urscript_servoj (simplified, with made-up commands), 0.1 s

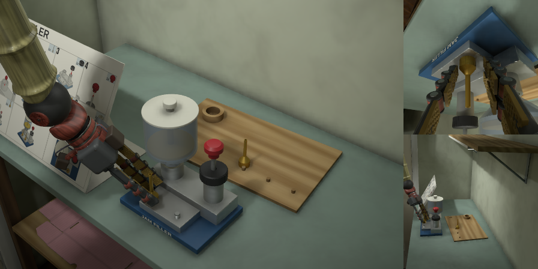R joints -12 21 63 82 56 -27 -19, 616 14 68, 52 -28 -81, 47 88 0, 41. Torso joints 404. Camera 282 -686 810, 44 66 -62, 83 -55 0
servoj([-0.2014, 0.3663, 1.0984, 1.4390, 0.9765, -0.4742, -0.3340])
rq_move(176)
set_torso([0.404])

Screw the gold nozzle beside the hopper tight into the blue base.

servoj([-0.1160, 0.2421, 1.2691, 1.3783, 0.5389, -0.4092, -0.2051])
